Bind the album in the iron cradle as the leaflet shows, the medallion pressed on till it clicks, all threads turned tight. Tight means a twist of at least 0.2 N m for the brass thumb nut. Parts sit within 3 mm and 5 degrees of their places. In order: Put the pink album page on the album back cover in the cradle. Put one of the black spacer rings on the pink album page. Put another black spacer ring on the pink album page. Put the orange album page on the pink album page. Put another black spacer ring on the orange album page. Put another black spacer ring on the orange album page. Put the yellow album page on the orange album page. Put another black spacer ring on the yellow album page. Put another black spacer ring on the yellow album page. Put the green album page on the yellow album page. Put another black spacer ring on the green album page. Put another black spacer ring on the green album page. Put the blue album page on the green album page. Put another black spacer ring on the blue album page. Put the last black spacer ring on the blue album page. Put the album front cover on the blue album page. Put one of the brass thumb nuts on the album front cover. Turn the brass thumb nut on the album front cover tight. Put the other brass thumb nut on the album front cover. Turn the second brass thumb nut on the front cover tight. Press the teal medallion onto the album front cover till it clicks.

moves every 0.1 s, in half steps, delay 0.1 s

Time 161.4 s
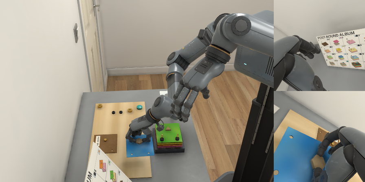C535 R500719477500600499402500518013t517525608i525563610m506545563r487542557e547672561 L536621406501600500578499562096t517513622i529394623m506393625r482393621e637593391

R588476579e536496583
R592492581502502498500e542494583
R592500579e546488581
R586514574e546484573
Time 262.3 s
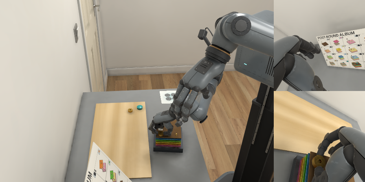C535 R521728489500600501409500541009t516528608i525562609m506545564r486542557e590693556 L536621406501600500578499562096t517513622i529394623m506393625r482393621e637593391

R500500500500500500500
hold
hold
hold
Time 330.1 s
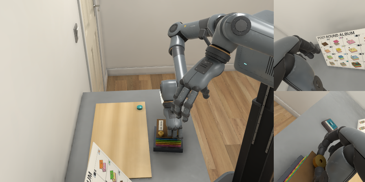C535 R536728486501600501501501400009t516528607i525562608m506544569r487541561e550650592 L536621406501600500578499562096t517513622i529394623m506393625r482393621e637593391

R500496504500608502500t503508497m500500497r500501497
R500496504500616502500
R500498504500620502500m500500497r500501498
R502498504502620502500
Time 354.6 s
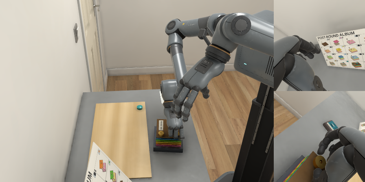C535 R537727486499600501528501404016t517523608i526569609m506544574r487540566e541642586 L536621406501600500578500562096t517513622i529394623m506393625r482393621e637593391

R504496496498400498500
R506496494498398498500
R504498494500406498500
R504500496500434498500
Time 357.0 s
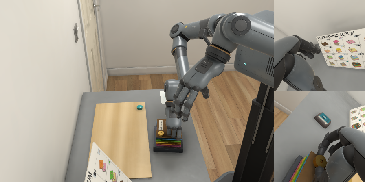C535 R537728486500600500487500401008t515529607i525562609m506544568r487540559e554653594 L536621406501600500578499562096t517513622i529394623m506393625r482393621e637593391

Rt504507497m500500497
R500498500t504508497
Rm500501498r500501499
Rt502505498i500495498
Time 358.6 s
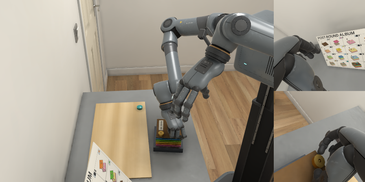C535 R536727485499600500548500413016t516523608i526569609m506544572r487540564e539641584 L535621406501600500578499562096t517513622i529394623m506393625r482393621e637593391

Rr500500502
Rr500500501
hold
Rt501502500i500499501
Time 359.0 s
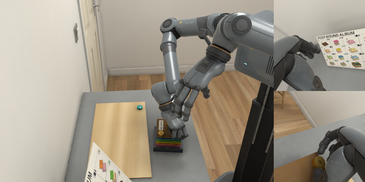C535 R537727485500600500550500414016t517524608i526569609m506544574r487540567e539642583 L536621406501600500578500562096t517513622i529394623m506393625r482393621e637593391

R500504500t501505500i500495501
R500506500i500495500
R500504500500502500500t500499500i499494500
Ri500494500
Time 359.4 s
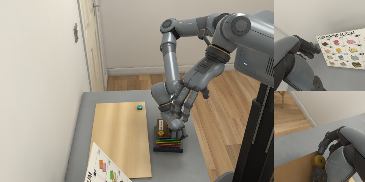C535 R537728485500600500550500413011t517526608i526565609m506544574r487540567e539642583 L536621406501600500578499562096t517513622i529394623m506393625r482393621e637593391

Rt500500499i500498499
R500502500502502500500t501511496i499491495m500500498r500501498
R500502502502510500500t503519492i499486490m500500497r500500497
R500500502500522500500t502515495i499488493
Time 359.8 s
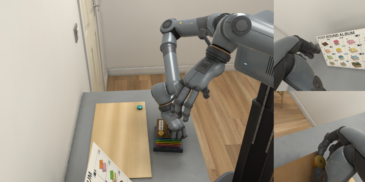C535 R537728485500600501548501412010t517527607i525562608m506544574r487540566e539642584 L536621406501600500578499562096t517513622i529394623m506393625r482393621e637593391

R500500502498530500500t502511497i499491496m500500497r500500497
R500498500500532502500t503511497i499490496m500500497r500500497
R502500500500532500500t504513496i499487494m500500497
R502500500500532500500t505515494i499485492m500500497r500500497
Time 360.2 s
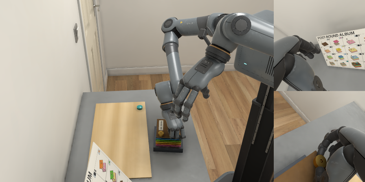C535 R537728485500600501528501404008t515528607i525562609m506544570r487540562e542642588 L536621406501600500578500562096t517513622i529394623m506393625r482393621e637593391

R502500500500532500500t506518492i499483490m500500497
R500500500500532500500t507519491i499482489m500500497r500500497
R500500500498522500500t507520490i499481488m500500497r500501498
Rm500500497r500501498
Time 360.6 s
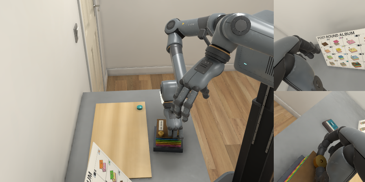C535 R537728486500600500505500400007t514529607i525561608m506544566r487540559e547646591 L536621406501600500578499562096t517513622i529394623m506393625r482393621e637593391

R500500500500502502500t507520491m500501498
hold
Rr500501499
R500500500500502500500
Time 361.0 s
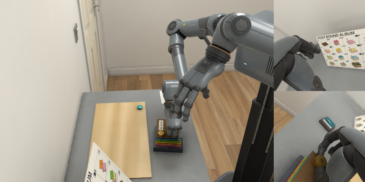C535 R537728486500600500504500400008t514529607i525561608m506545564r487541557e548647591 L536621406501600500578499562096t517513622i529394623m506393625r482393621e637593391

R500500500500510500500
R500500500500520500500
R502500500500526500500
R502500500500528500500
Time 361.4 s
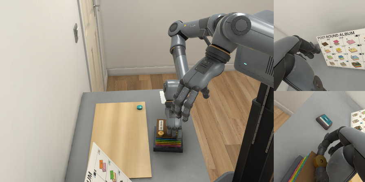C535 R537728486500600500494500400007t514529607i525561608m506545564r487542557e550649593 L536621406501600500578499562096t517513622i529394623m506393625r482393621e637593391

R500500500500520500500
hold
hold
R500500498502512500500
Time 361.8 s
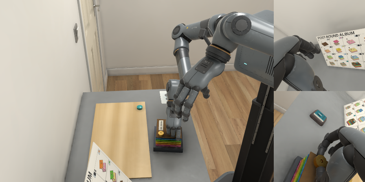C535 R537728486500600500483500401007t513529607i525561608m506545564r487542557e555653594 L536621406501600500578500562096t517513622i529394623m506393625r482393621e637593391

R500498500500524500500
R500498500500528500500t509520490r500501500
R500498500500526500500
R500498500500516500500
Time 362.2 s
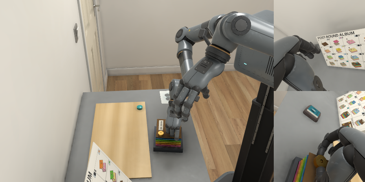C535 R537728486500600500466500406007t513529607i525561608m506545564r486543557e561660595 L536621406501600500578499562096t517513622i529394623m506393625r482393621e637593391

hold
hold
hold
hold
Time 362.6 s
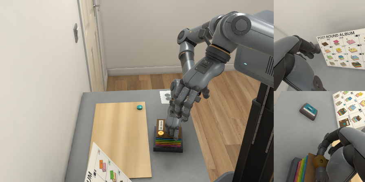C535 R537728486500600500464500407007t514529607i525561608m506545564r486543557e562660595 L536621406501600500578499562096t517513622i529394623m506393625r482393621e637593391

R502498498
hold
hold
R502498498500510500500t510520490
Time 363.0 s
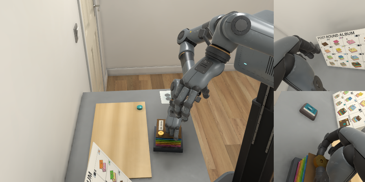C535 R537728486500600500464500407007t514529607i525561608m506545564r486543557e562661595 L536621406501600500578499562096t517513622i529394623m506393625r482393621e637593391

R502498500500516500500
R502498500500520500500
R502498498500520500500
R502498500500514500500
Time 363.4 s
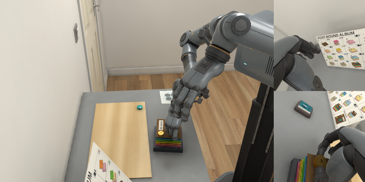C535 R537728486500600500452500412008t514529607i525562608m506545564r486543557e567665595 L536621406501600500578499562096t517513622i529394623m506393625r482393621e637593391

hold
R502498498
hold
Rt508516493i499485491
R502496498500496500500t503506498i500494498
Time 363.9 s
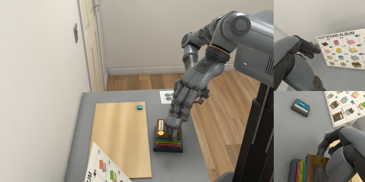C535 R537728487500600500451500413008t515529607i525562609m506545564r486543557e568665594 L536621406501600500578499562096t517513622i529394623m506393625r482393621e637593391

R502496498500488500500t500499500i500500501
R500496498500486502500t500499500i500501500
R500496498500488500500t500498499i500501499
R500496500500490500500t500498499i500502499
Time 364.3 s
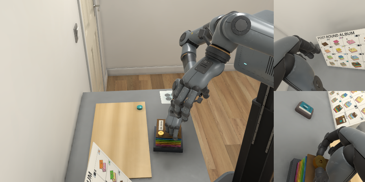C535 R537728486500600500458500409011t514527608i525563610m506545564r486543557e565663595 L536621406501600500578500562096t517513622i529394623m506393625r482393621e637593391

R500494500500490500500t501495500i501506499m500500502r500499501
Rt502494501m500499505r500499505
Rt503497500m500500506r500497507
Rt502500500m500500506r500498507
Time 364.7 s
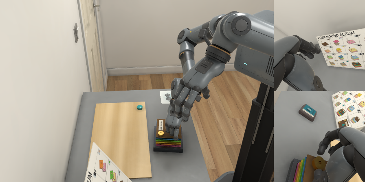C535 R537727486500600500463500407019t516521608i526569608m506544568r487541561e562660595 L536621406501600500578499562096t517513622i529394623m506393625r482393621e637593391

Rm500500506r500499505
Rm500499505r500500503
Rr500500502
hold
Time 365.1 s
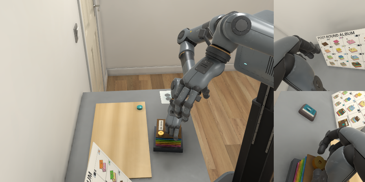C535 R537727486500600500463500407018t517522608i526570608m506543574r487540566e562660595 L536621406501600500578499562096t517513622i529394623m506393625r482393621e637593391

R500502502
hold
hold
hold
R500476500t501494500i501506501
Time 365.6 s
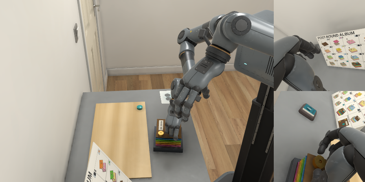C535 R537727487500600500463500407017t517523608i526570608m506543574r487540566e562660595 L536621406501600500578500562096t517513622i529394623m506393625r482393621e637593391

R496454506t501492500i501508500
R481448535500508500500t500493500
R464454565500518500500
R455472587500526500500i500501500
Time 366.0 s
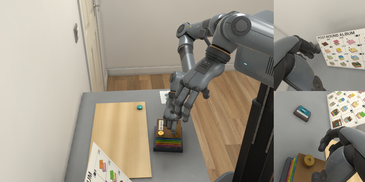C535 R532717494500600500457500410029t517515608i527577609m506543574r487540566e562650602 L536621406501600500578499562096t517513622i529394623m506393625r482393621e637593391

R449490598502532500500
R445498602502536500500
R445502600500540500500
R445502600500544500500
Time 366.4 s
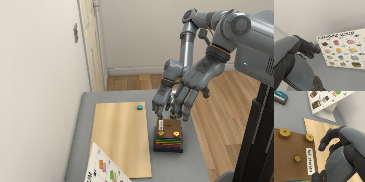C535 R522716513500600500438500421029t517515608i527578609m506543574r487540566e569640609 L536621406501600500578499562096t517513622i529394623m506393625r482393621e637593391

R443502600502544500500
R443502602502544502500
R443504604502546502500
R445512604502544500500e542512507
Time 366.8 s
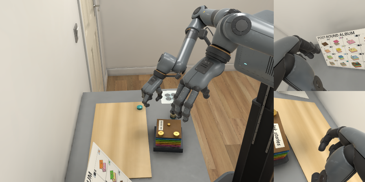C535 R509716537500600500414500449029t517515608i527578609m506543574r487540566e585638615 L536621406501600500578499562096t517513622i529394623m506393625r482393621e637593391

R445522600502542500500e528516501
R447540594502540500500
R452558583502536500500
R466574563500528502500
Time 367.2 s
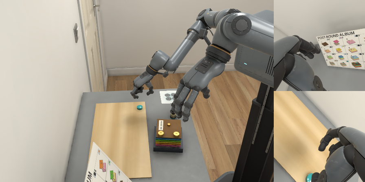C535 R498724558501600500403501477029t517515608i527578609m506543574r487540566e590645614 L536621406501600500578500562096t517513622i529394623m506393625r482393621e637593391

R479584541500522502500
R491576518
R498554502502504500500
R500530498
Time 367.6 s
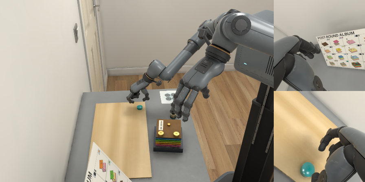C535 R495738563500600500401500486029t517515608i527578609m506543574r487540566e591655610 L536621406501600500578500562096t517513622i529394623m506393625r482393621e637593391

hold
R502500500
hold
R500502502t500503499i500498500
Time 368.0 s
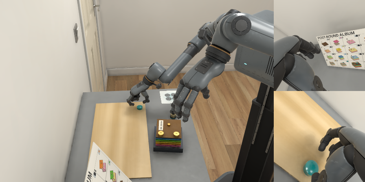C535 R495740563500600501401500487029t517515608i527578609m506543574r487540566e591658608 L536621406501600500578500562096t517513622i529394623m506393625r482393621e637593391

R502516502t500505499i499495500
R504532504t500505500
R502530504498500502500t500504500i499495500
R502522502t500503500i499495500
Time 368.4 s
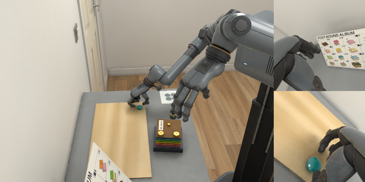C535 R495746564500600500401500487022t517520608i526573609m506543574r487540566e592661606 L536621406501600500578499562096t517513622i529394623m506393625r482393621e637593391

R500510500500500500500
Rt500502500i499495500
R500500498t500502500i499495500
Rt500503500
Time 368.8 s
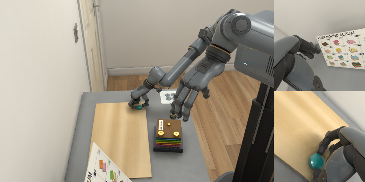C535 R495747564500600500401500487016t517522607i526567609m506543574r487540566e592662606 L536621406501600500578500562096t517513622i529394623m506393625r482393621e637593391

Rt501500500i500499500
Rt501503499i500497498m500500498r500500498
Rt501507498i500493497m500500497r500500497
Rt500508498i499492497
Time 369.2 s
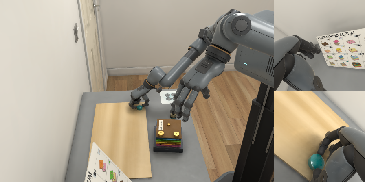C535 R495747564500600500401500487015t518524607i526566608m506543573r487540565e592662606 L536621406501600500578500562096t517513622i529394623m506393625r482393621e637593391

Rt500509498i499491497m500500497r500500497
Ri499490497m500500497r500500497
R500496502i499490496m500500497
R500490502m500500497r500500497
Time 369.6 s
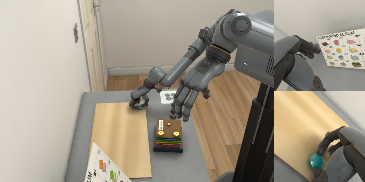C535 R495746564500600500401500487013t516525608i526565609m506544569r487540561e592661606 L536621406501600500578500562096t517513622i529394623m506393625r482393621e637593391

R500482500m500500497e496484510
R500478500
R500484500t502509496m500500497r500501498
hold
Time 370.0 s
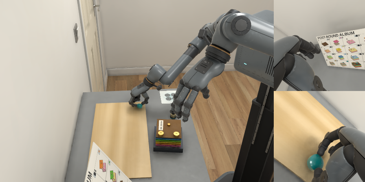C535 R495743564500600500401500487013t516525608i526565609m506544566r487540559e592658608 L536621406501600500578499562096t517513622i529394623m506393625r482393621e637593391

hold
Rm500501498r500501498
R500496500
R502474498
R504446496500496500500
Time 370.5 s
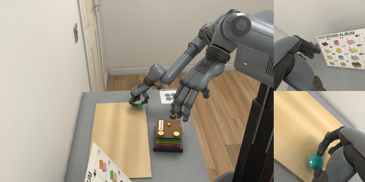C535 R495742564500600500401500487013t516525608i526565609m506545563r487542557e592657609 L536621406501600500578499562096t517513622i529394623m506393625r482393621e637593391

R510418486500492500500
R519400469500490500500
R532404447500488500500
R544418427500486500500e496458514
